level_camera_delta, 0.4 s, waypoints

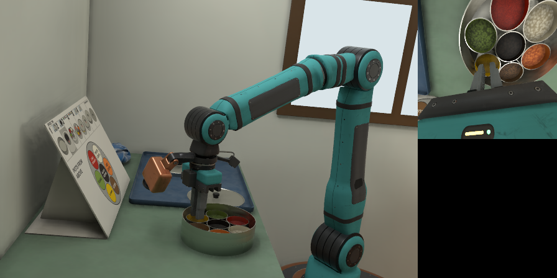R 16 457 1088, 0 100 0, 57 0 -82, 13. Camera 511, 2 24 97, 100 -10 0

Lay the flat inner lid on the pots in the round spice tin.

R514443556488510519500
